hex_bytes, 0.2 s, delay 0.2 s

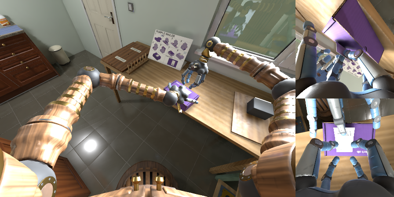R 313 585 592, -26 94 -22, 4 24 97, 63, tips 0 -41 179, 41 0 179, 0 41 179, -41 0 179. L 255 619 535, 50 58 65, -45 81 -38, 0, tips 0 7 178, 123 0 175, 0 -8 179, -116 0 177. Base. Head 0 52. Camera 1559, 0 79 61, 100 0 0

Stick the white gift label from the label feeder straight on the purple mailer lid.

800800800800800800AEA8008008008008008008008008008008008007FD7ED80A800800800FFF800800800800800800800800800800800800800800800800800
